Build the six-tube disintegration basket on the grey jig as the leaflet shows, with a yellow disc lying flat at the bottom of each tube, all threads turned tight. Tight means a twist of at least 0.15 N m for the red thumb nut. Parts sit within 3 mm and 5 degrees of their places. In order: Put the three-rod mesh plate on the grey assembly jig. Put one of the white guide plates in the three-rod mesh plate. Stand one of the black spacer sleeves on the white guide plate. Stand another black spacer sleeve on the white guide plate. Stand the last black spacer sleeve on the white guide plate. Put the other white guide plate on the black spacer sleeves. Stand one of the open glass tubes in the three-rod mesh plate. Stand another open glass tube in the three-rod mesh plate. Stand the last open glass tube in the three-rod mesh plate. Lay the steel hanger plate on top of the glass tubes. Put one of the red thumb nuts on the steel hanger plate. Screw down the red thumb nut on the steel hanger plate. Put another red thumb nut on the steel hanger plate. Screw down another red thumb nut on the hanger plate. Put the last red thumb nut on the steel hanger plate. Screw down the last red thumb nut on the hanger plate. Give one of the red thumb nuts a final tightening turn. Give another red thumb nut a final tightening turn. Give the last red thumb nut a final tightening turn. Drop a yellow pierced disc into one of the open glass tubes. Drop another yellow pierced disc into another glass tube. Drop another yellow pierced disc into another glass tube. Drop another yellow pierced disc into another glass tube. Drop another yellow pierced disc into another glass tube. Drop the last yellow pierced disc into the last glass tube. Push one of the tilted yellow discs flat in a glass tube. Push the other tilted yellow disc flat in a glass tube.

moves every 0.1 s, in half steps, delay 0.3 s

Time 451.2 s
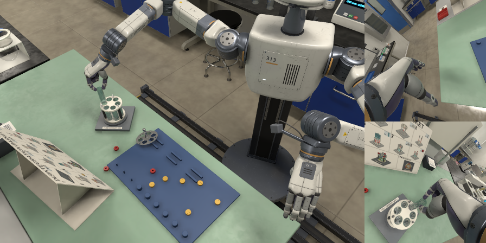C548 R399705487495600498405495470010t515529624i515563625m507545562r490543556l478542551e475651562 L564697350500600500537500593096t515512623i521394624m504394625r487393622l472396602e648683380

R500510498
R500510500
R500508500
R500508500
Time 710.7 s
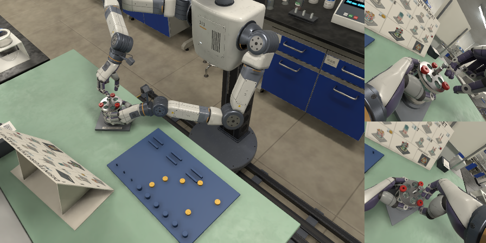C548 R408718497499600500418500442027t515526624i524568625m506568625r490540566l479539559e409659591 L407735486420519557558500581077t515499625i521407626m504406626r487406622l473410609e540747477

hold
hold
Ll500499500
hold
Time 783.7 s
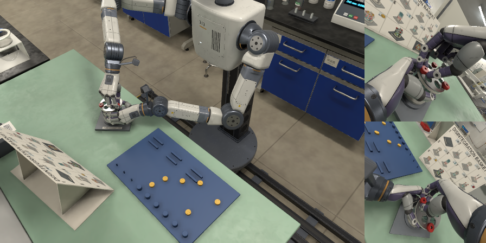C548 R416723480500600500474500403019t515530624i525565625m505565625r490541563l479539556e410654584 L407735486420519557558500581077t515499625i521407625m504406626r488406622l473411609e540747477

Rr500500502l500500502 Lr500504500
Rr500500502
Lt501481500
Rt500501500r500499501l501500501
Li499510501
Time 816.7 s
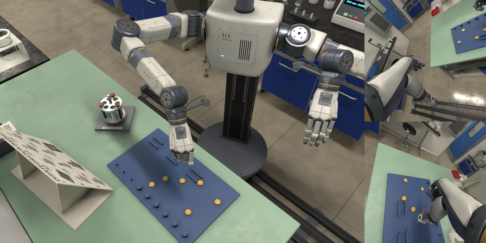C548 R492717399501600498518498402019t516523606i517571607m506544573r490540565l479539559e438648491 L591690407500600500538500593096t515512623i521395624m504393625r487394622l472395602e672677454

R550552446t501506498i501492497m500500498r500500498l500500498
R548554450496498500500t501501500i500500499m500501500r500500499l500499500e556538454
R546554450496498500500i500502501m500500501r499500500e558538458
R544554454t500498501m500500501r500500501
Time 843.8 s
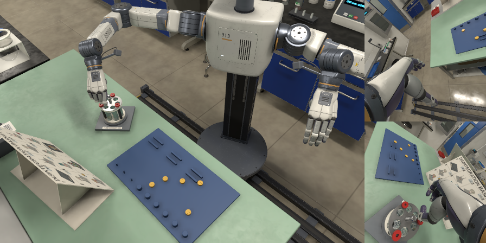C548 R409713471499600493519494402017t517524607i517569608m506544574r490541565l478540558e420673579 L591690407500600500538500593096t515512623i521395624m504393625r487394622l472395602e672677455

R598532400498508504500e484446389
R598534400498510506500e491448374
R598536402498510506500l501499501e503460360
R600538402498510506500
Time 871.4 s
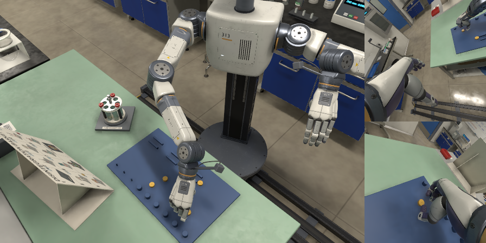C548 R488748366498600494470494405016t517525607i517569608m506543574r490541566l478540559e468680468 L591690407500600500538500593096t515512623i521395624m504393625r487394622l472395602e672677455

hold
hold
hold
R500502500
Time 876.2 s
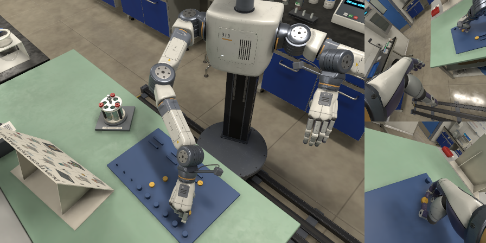C548 R488752366498600494470494405007t518531606i518561608m507544566r490541559l479541553e468682468 L591690407500600500538500593096t515512623i521395624m504393625r487394622l472395602e672677455

R430454605502538500500t500503498m500500499r499501499l500500499e408448559
R426454611500540500500t501504498i501494498m500500498r500501498l500501498e412450565
R426458613502540500500t500505498i501493497r500501498e420456569
R426458615502542500500t500505497i501492496r500501498e429460571
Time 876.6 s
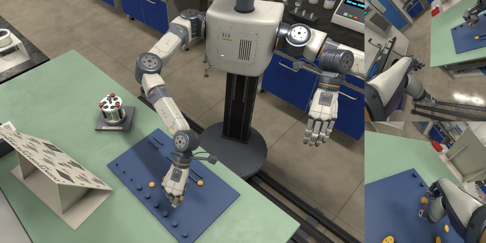C548 R480742378497600494456494411007t518531606i518561608m507544566r490541559l479541553e455672474 L591690407500600500538500593096t515512623i521395624m504393625r487394622l472395602e672677455

R424460615502542500500m500501499e435466572
R424462615502540500500e439472576
R424462615502540500500e443474580
R424464615504540500500e447478584
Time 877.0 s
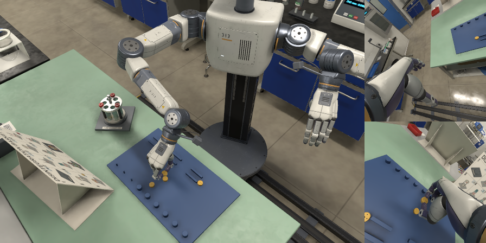C548 R466734399496600494434493426006t518531607i518561608m507544564r490543557l478542551e439663487 L591690407500600500538500593096t515512623i521395624m504393625r487394622l472395602e672677455

R424464613502540500500e451482588
R424466613502540500500e455486592
R426468615502540500500e459490596
R424468617504542500500e465496595
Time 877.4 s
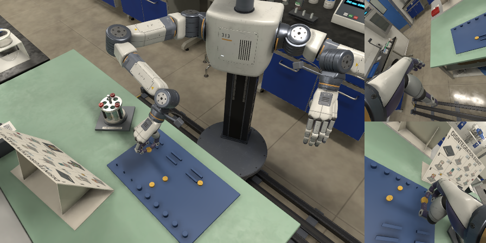C548 R451726422495600495416493446007t518531607i518561608m507545563r490543556l478542551e427658503 L591690407500600500538500593096t515512623i521395624m504393625r487394622l472395602e672677455

R424468617504542500500e470502599
R424470615502540500500e476506603
R424472615502540500500e480510609
R422474617502540500500e486514613
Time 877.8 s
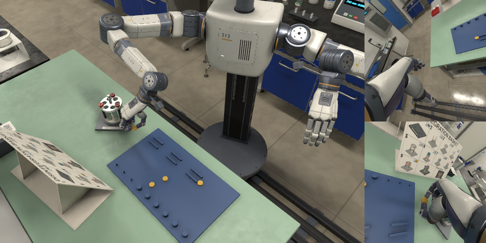C548 R437719444494600497405494470007t518531607i518561608m507545563r490543556l478542551e419656521 L591690407500600500538500593096t515512623i521395624m504393625r487394622l472395602e672677455

R422474615502540500500
R422476615502540500500
R426480611502540500500
R436490598502536500500
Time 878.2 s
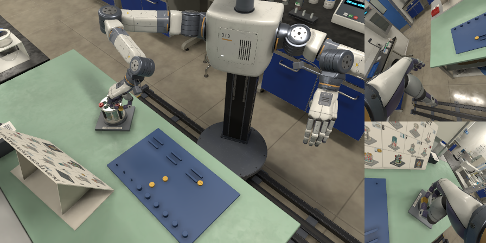C548 R422714466494600499400494497007t518531607i518561608m507545563r490543556l478542551e414658542 L591690407500600500538500593096t515512623i521395624m504393625r487394622l472395602e672677455

R449504578502528500500
R470534547502516500500
R485560521
R496568504
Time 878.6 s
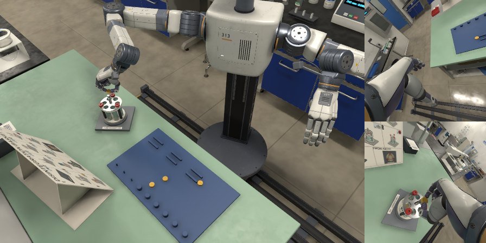C548 R408710487494600501403494522007t518531607i518561608m507545563r490543556l478542551e415665562 L591690407500600500538500593096t515512623i521395624m504393625r487394622l472395602e672677455

R500558500
R502534500
hold
hold
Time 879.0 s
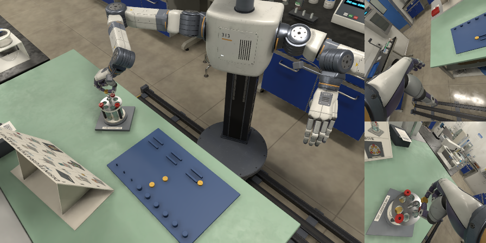C548 R404719494495600502405494529007t518531607i518561608m507545563r490543556l478542551e416668567 L591690407500600500538500593096t515512623i521395624m504393625r487394622l472395602e672677455

R500500498
hold
hold
hold
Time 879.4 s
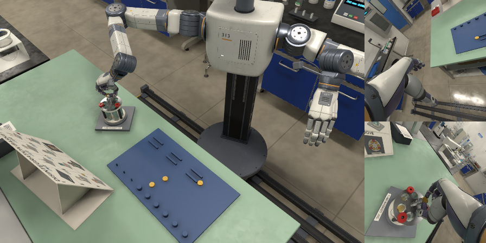C548 R404723494494600502404494529007t518531607i518561608m507545563r490543556l478542551e416669567 L591690407500600500538500593096t515512623i521395624m504393625r487394622l472395602e672677455

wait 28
Rt499505497i502492496
hold
hold
hold
hold
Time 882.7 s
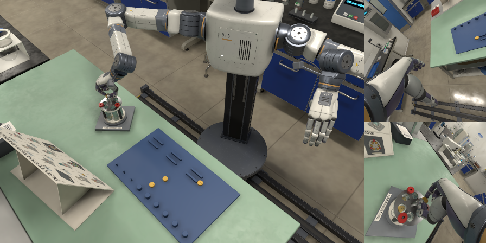C548 R404723493494600502404494529007t518531607i518561608m507545563r490543556l478542551e416669567 L591690407500600500538500593096t515512623i521395624m504393625r487394622l472395602e672677455

Rt499503497i500494497
Rt499501498i500495498
Rm500499501r500500501l500500501
Rm500499502
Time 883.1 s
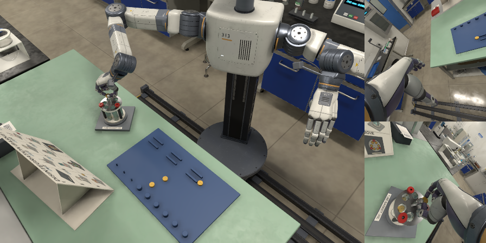C548 R404723493494600502404494529007t517531607i519561608m507545563r490543556l478542551e416669567 L591690407500600500538500593096t515512623i521395624m504393625r487394622l472395602e672677455

Rr500499502l500499501
hold
hold
hold
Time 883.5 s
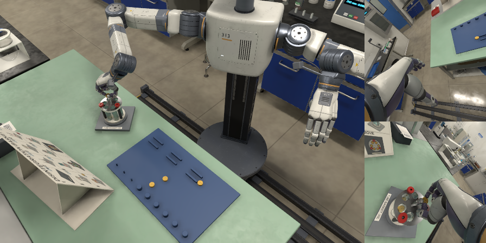C548 R404723493494600502404494529007t517530606i518561608m507544565r490542558l478541552e416669567 L591690407500600500538500593096t515512623i521395624m504393625r487394622l472395602e672677455

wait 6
R500502502500502502500
hold
R500506502500500502500
R500508500
R500510500
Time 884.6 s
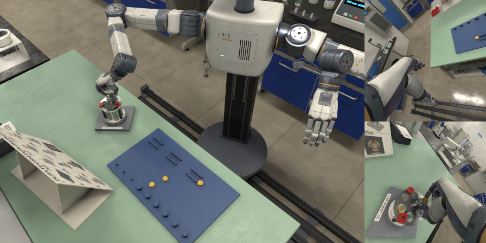C548 R404724494494600502405493530007t517530606i518561608m507544565r490542558l478541552e416669567 L591690407500600500538500593096t515512623i521395624m504393625r487394622l472395602e672677455

R500508500
R500508500
R500508500
R500510500
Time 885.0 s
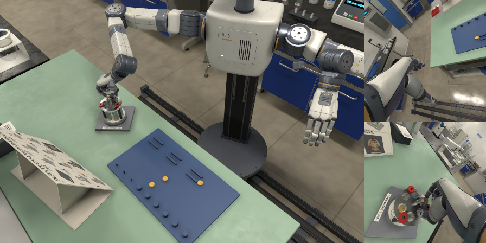C548 R404725494493600502405493529007t517530606i518561608m507544565r490542558l478541552e416669567 L591690407500600500538500593096t515512623i521395624m504393625r487394622l472395602e672677455

R500510500
R500508500
R500508500t501502499i501496498m500500501l501500501
R500508500
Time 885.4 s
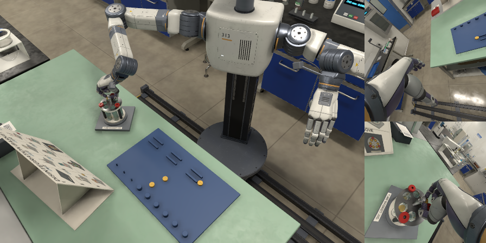C548 R404727494493600502405493529007t517530606i518561608m507544565r490542558l478541552e416669566 L591690407500600500538500593096t515512623i521395624m504393625r487394622l472395602e672677455

R500508500
R500506500
Ri501495498
R500500500t500502498i501494497m500500499r500501499l500500499
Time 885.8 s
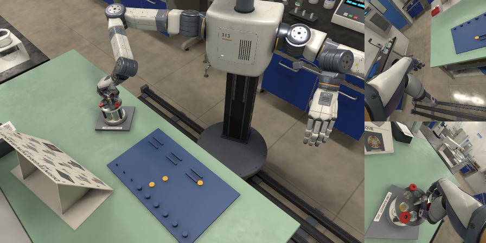C548 R404728494493600502405493529007t518531606i518561608m507544566r490542558l479541553e416669566 L591690407500600500538500593096t515512623i521395624m504393625r487394622l472395602e672677455

Ri501493497m500500498r500501498l500501499
Rl500501498
hold
Rm500501499
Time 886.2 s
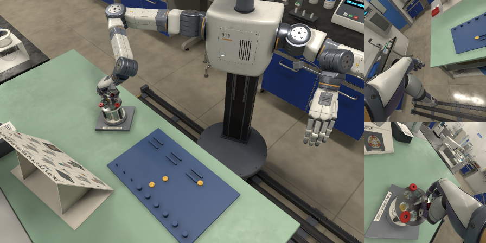C548 R404728494493600502405493529007t518531606i518561608m507544565r490542558l479541553e416669566 L591690407500600500538500593096t515512623i521395624m504393625r487394622l472395602e672677455

hold
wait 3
Rt500502499i501496498
Rt500501500i500499500
Rt500498500i500501500
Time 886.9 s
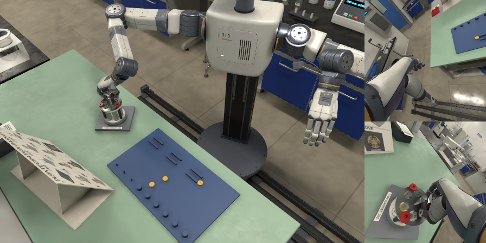C548 R404728494493600502405493529007t518531606i518561608m507545563r490543557l478542551e416669566 L591690407500600500538500593096t515512623i521395624m504393625r487394622l472395602e672677455

R498502500t500496500i500504500
Rt500495501i500504499
hold
Rt500497500
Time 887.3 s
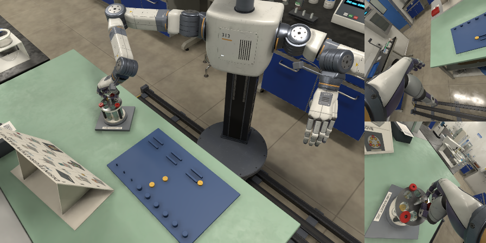C548 R404728494493600502405493529010t518529606i518563609m507545563r490543557l478542551e416669566 L591690407500600500538500593096t515512623i521395624m504393625r487394622l472395602e672677455

Rt499497500
hold
Rt500498500
hold
hold
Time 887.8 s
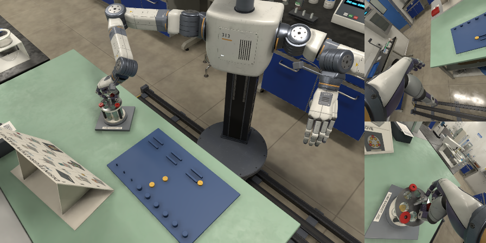C548 R404728494493600502405493529015t517526606i518566608m507545563r490543557l478542551e416669566 L591690407500600500538500593096t515512623i521395624m504393625r487394622l472395602e672677455

R500500500t500499501
hold
hold
Rt500500501
hold
hold
hold
hold
hold
hold
Rt500501500
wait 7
Rt500499500
hold
hold
hold
hold
hold
hold
Rt501500500
R500496500t500498500i499503500m500499503r500499502l500499501
R500476500t500497500m500499505r500499504l500498504
R500452500t499499500m500500506l500499503
R500432498m500500506r500497504l501499505
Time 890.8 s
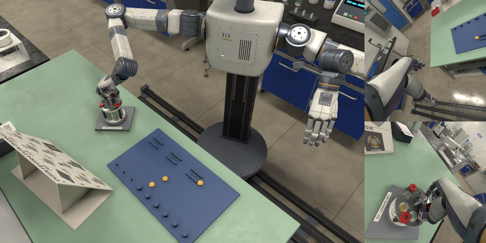C548 R404728494493600502405493529015t517525606i518566608m507545563r490543557l478542551e416669566 L591690407500600500538500593096t515512623i521395624m504393625r487394622l472395602e672677455

R504426494500498500500t500502501m500499505r500498504l501499504
R515444473502492500500m500499504l501499504
R528472447504482500500t500501500r500500502l500500502
R541498414504474498500r500500502
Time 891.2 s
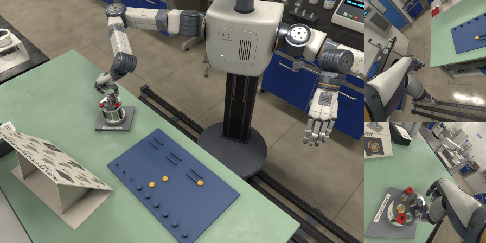C548 R404721494493600502405493529018t517524606i517569608m507545570r490541561l478540555e416669567 L591690407500600500538500593096t515512623i521395624m504393625r487394622l472395602e672677455

R552514392506466498500l500500501e490468398
R560524380506462500500r500501501e496468384
R562528380506462500500e504474382
R562530380504462500500e512482383
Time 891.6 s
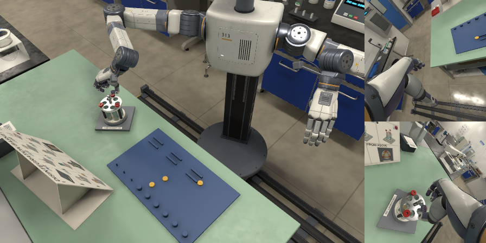C548 R410714482494600503402493516016t517525606i517569608m507544574r490539565l479539559e414664553 L591690407500600500538500593096t515512623i521395624m504393625r487394622l472395602e672677455

R562532380504462500500
R562534380504460500500
R562538382504462500500
R562538382504462502500
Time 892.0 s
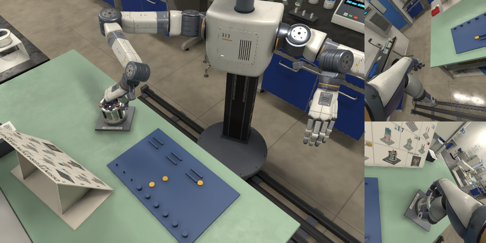C548 R422719459493600506401493491016t517525606i517569608m507544574r490540566l479539560e416659530 L591690407500600500538500593096t515512623i521395624m504393625r487394622l472395602e672677454

R562540380504462502500e542508398
R560540382504462502500e548512402
R560542382504462502500e553518408
R560546386504460502500e557522414
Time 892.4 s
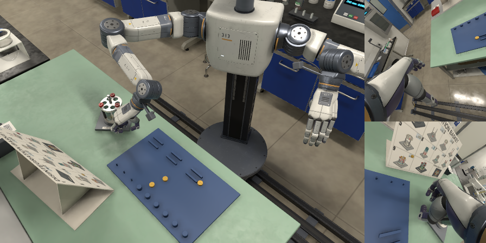C548 R432726438491599507405494468016t517525606i517569608m507544574r490540566l479539560e421661514 L591690407500600500538500593096t515512623i521395624m504393625r487394622l472395602e672677454

R558548388504462504500
R552552394502464504500
R547550406500468504500
R532548435500476502500
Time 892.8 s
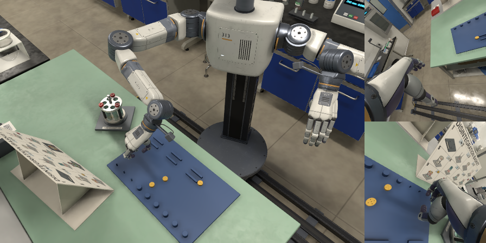C548 R444734415488599509417494445016t517525606i517569608m507544574r490540566l479539560e431664495 L591690407500600500538500593096t515512623i521395624m504393625r487394622l472395602e672677455

R517540463500484502500
R503526486
hold
hold
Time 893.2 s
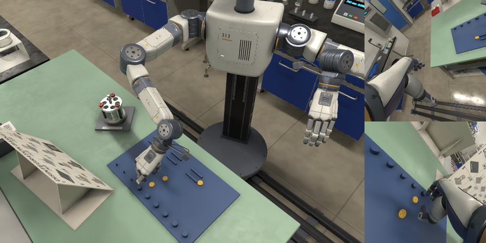C548 R454744397484598508431494428016t517525606i517569608m507544574r490540566l479539560e443671483 L591690407500600500538500593096t515512623i521395624m504393625r487394622l472395602e672677454

hold
hold
hold
hold
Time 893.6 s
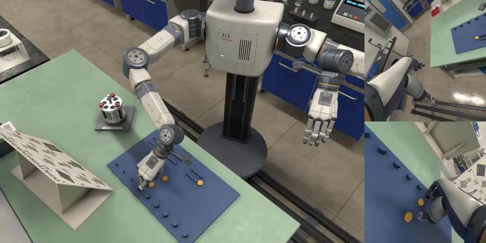C548 R454747396483598507433494426016t517525606i517569608m507544574r490540566l479539560e444673481 L591690407500600500538500593096t515512623i521395624m504393625r487394622l472395602e672677454

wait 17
R498512500500498500500
R496524502
R496530502e502508500
R498524500
R500514500
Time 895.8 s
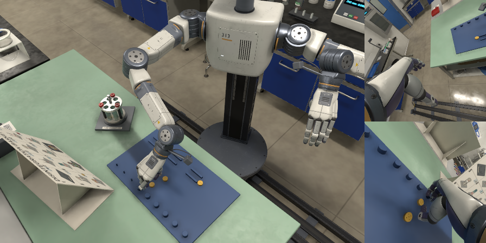C548 R454748396483598507433494426016t517525606i517569608m507544574r490540566l479539560e444673482 L591690407500600500538500593096t515512623i521395624m504393625r487394622l472395602e672677454

hold
hold
hold
hold
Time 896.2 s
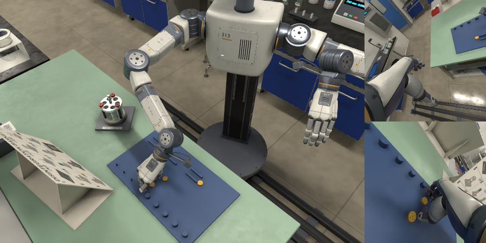C548 R454752396483598507434494426016t517525606i517569608m507544574r490540566l479539560e444675481 L591690407500600500538500593096t515512623i521395624m504393625r487394622l472395602e672677455

Rt500502500i500497500
Rt501505500i501495500
Ri501495500
Ri500495500
Ri500495500
Rt500501500
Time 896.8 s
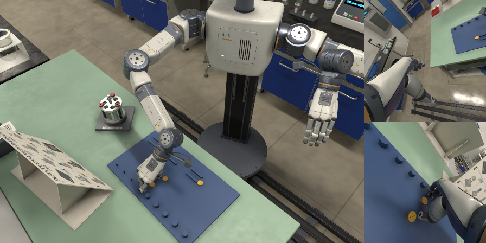C548 R454752396483598507433494426011t517528606i518565608m507544574r490540566l479539560e444675481 L591690407500600500538500593096t515512623i521395624m504393625r487394622l472395602e672677455

Rt499499500i500499500
Rt500501499i501498498l500500499
Rt500504498i501495497m500500497r500500497l500500497
Rt501506497i501494497l501500497
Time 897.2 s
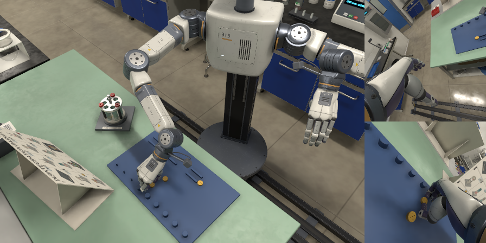C548 R454752396483598507433494426008t518530606i518561608m507544574r490540566l479539560e444675481 L591690407500600500538500593096t515512623i521395624m504393625r487394622l472395602e672677455

Rm500500497r500500497
Rt500506497i501493497m500500497r500500497l501501497
Ri501492497m500500497
Rm500500497r500500497l500500498
